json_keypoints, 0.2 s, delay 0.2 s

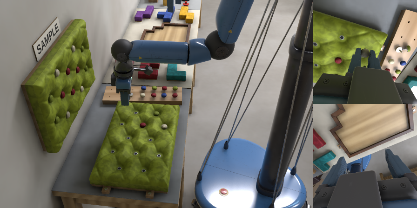R 506 -259 219, 0 0 -100, 0 -100 0, 94. L 462 367 103, 8 -6 -100, 37 -93 8, 20. Base. Camera -65 1231 886, 33 -71 -63, -92 -40 -3
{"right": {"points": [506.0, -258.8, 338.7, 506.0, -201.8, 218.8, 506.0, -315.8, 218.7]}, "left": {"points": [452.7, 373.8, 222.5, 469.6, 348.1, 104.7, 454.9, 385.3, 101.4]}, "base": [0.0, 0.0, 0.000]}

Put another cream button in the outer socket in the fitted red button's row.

{"right": {"points": [505.9, -258.6, 338.8, 505.9, -201.6, 218.8, 505.9, -315.6, 218.8]}, "left": {"points": [446.6, 422.6, 200.8, 449.8, 412.6, 80.9, 444.3, 431.8, 80.8]}}
